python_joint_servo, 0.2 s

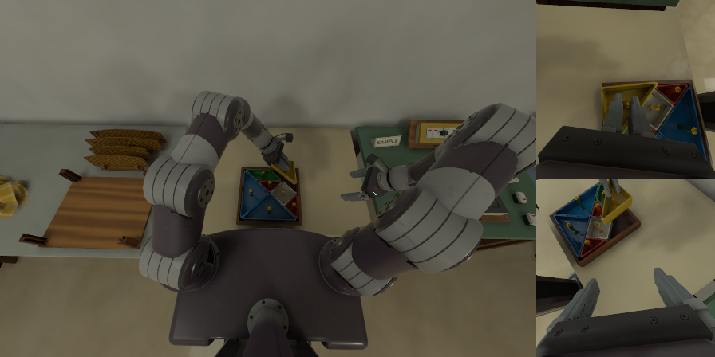R joints 44 13 47 101 52 44 27, 342 -293 172, 26 51 -82, 89 -45 0, 94. L joints -17 43 31 76 56 43 48, 453 -66 127, -12 -56 -82, -98 22 0, 15. Torso joints 773. Base. Camera 7 -1 830, 48 1 -88, 2 -100 0
right.servo_j([0.771, 0.224, 0.821, 1.762, 0.902, 0.770, 0.468])
right.gripper.move(0.094)
left.servo_j([-0.297, 0.743, 0.535, 1.321, 0.980, 0.758, 0.837])
left.gripper.move(0.015)
torso.move(0.773)
base.move(0.000, 0.000, 0.000)

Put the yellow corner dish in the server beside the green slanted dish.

left.servo_j([-0.324, 0.815, 0.530, 1.266, 0.969, 0.766, 0.811])
left.gripper.move(0.000)
